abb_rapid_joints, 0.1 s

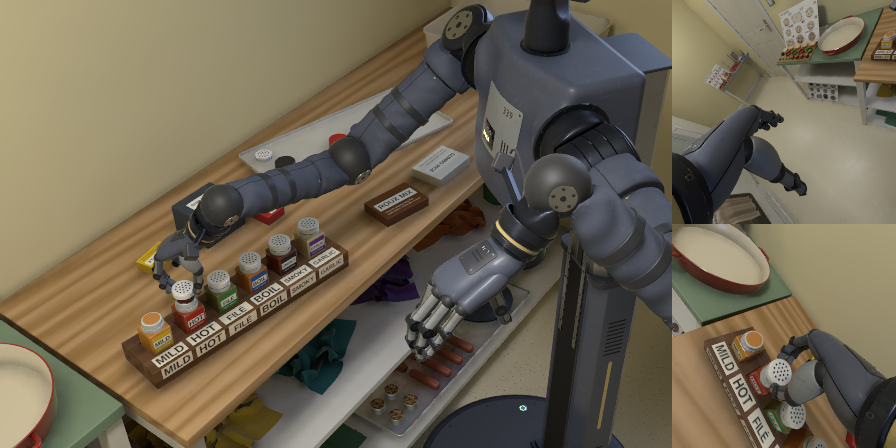R joints 47 4 -33 65 -5 -86 58, 690 -140 142, 0 0 -100, 85 -53 0, 38, tips 15 19 124, 24 72 125, 6 72 125, -11 42 56, -22 42 51. L joints -21 80 65 121 89 -98 22, 373 439 464, 0 0 -100, -100 0 0, 96, tips 15 12 123, 21 -106 124, 4 -106 125, -13 -107 122, -28 -104 102. Torso joints 808. Base. Camera 686 1166 1238, -18 -77 -61, -96 27 -6
T_ROB_R: MoveAbsJ [47.3,3.7,-33.3,65.3,-5.0,-85.7,57.8], vmax, fine, tool0;
T_ROB_R: g_MoveTo 37.7;
T_ROB_R: Set_thumb [15.3,19.2,124.3];
T_ROB_R: Set_index [23.7,71.8,125.4];
T_ROB_R: Set_middle [6.3,72.1,125.0];
T_ROB_R: Set_ring [-10.5,42.5,55.8];
T_ROB_R: Set_little [-22.2,42.0,51.1];
T_ROB_L: MoveAbsJ [-21.1,79.8,65.1,121.4,88.9,-98.4,22.2], vmax, fine, tool0;
T_ROB_L: g_MoveTo 96.0;
T_ROB_L: Set_thumb [15.0,12.0,123.1];
T_ROB_L: Set_index [21.1,-105.7,124.2];
T_ROB_L: Set_middle [4.0,-106.2,125.3];
T_ROB_L: Set_ring [-12.5,-106.9,121.5];
T_ROB_L: Set_little [-28.1,-104.4,102.2];
Set_torso [807.6];
Set_base [0.0,0.0,0.0];

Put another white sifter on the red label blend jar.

T_ROB_R: MoveAbsJ [47.3,3.6,-33.3,65.1,-5.0,-85.6,57.9], vmax, fine, tool0;
T_ROB_R: g_MoveTo 23.2;
T_ROB_R: Set_thumb [15.9,30.4,122.5];
T_ROB_R: Set_index [22.8,65.9,124.3];
T_ROB_R: Set_middle [6.3,66.5,123.3];
T_ROB_R: Set_ring [-10.3,42.3,55.7];
T_ROB_R: Set_little [-21.7,42.0,51.3];
T_ROB_L: MoveAbsJ [-21.2,79.8,65.1,121.3,88.8,-98.3,22.1], vmax, fine, tool0;
Set_base [-0.4,0.0,0.1];
